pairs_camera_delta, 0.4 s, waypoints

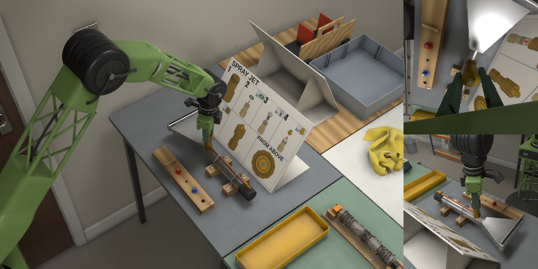R 23 7 1693, 0 65 76, 32 -72 62, 34. Base. Camera 2232, 0 -65 -76

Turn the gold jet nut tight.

position x=+0 y=+0 z=+0 rotation rx=+0.2 ry=+24.4 rz=+28.3 grip=-34
